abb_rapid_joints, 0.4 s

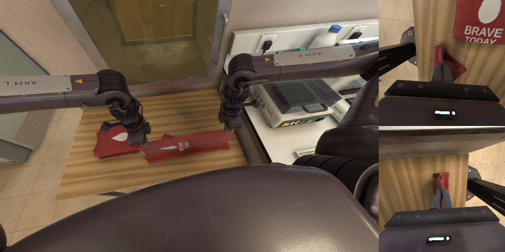R joints 115 57 -125 125 -78 9 68, 347 -256 142, -15 -6 -99, -99 7 14, 4. L joints 108 31 -116 116 -71 15 78, 377 108 142, -13 1 -99, 99 -8 -13, 5. Torso joints 687. Base. Camera 121 -19 643, 50 -13 -86, -26 -97 0
T_ROB_R: MoveAbsJ [115.2,56.8,-124.8,125.3,-78.0,9.4,68.0], vmax, fine, tool0;
T_ROB_R: g_MoveTo 4.4;
T_ROB_L: MoveAbsJ [108.2,30.8,-115.5,115.8,-70.6,14.7,78.1], vmax, fine, tool0;
T_ROB_L: g_MoveTo 4.8;
Set_torso [687.4];
Set_base [0.0,0.0,0.0];

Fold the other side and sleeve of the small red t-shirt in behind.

T_ROB_R: MoveAbsJ [120.6,59.0,-126.1,130.9,-79.9,13.3,70.5], vmax, fine, tool0;
T_ROB_R: g_MoveTo 6.6;
T_ROB_L: MoveAbsJ [112.7,31.6,-116.1,121.1,-69.9,18.8,82.0], vmax, fine, tool0;
T_ROB_L: g_MoveTo 6.4;
